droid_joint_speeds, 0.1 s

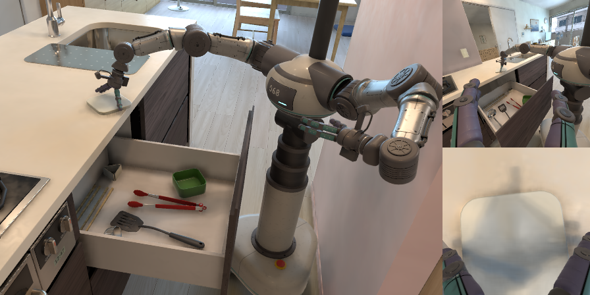R joints 111 23 -9 36 14 -53 54, 502 -370 375, 40 2 -91, 8 -100 2, 83, tips 0 -73 79, 8 73 79, -8 73 79. L joints 152 48 -9 68 41 -110 -34, 311 293 584, 1 -100 -7, -97 1 -22, 83, tips 0 50 96, 8 -49 97, -8 -49 97. Torso joints 214. Camera 879 684 944, -53 -65 -55, -80 59 7

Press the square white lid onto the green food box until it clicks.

[-0.04, 0.00, 0.01, -0.04, 0.01, -0.01, 0.00, 0.00, 0.000, 0.000, 0.000, 0.000, -0.010, 0.009, 0.000, -0.010, 0.011, 0.00, 0.00, 0.00, 0.00, 0.00, 0.00, 0.00, 0.00, 0.000, 0.000, 0.000, 0.000, 0.000, 0.000, 0.000, 0.000, 0.000, 0.000]
